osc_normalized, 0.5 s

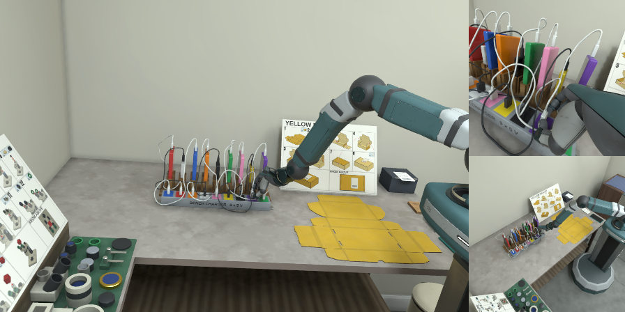R 473 -556 46, 49 -2 -87, 4 -100 5, 4, tips 20 32 108, 18 58 111, 6 45 62. Base. Camera 719 731 707, -12 -92 -37, -99 9 10

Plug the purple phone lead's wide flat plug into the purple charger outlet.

[0.004, 0.004, -0.043, -0.007, 0.015, 0.006, 1.00, 0.000, 0.000, 0.000, 0.000, 0.000, 0.000, 0.000, 0.000, 0.000, 0.000, 0.000, 0.000]
